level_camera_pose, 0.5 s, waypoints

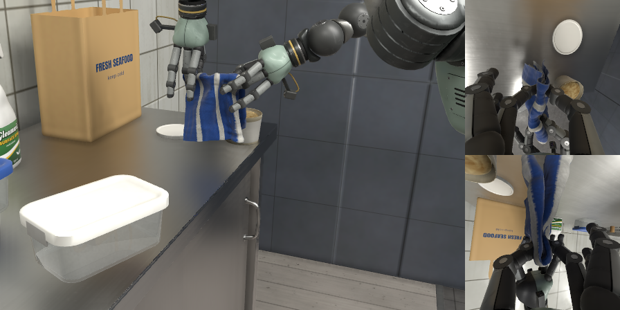R -2 254 1139, -89 46 0, 9 16 -98, 0, tips 0 -12 145, 23 77 145, 0 6 147, -23 77 145. L -79 252 1166, 1 98 19, 32 -18 93, 0, tips 0 11 144, 23 -77 145, 0 -7 146, -23 -77 145. Camera 423, 1 35 94, 100 -3 0
R500564535411546500509516402000t500500500i500500500m500500500r500500500 L480563541501598519532482593000t500500500i500500500m500500500r500500500

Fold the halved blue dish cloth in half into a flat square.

R499564535411545501509518402000t500516492m500475485 L480563542502598520532480593000t500484493i500499500m500522488r500499500
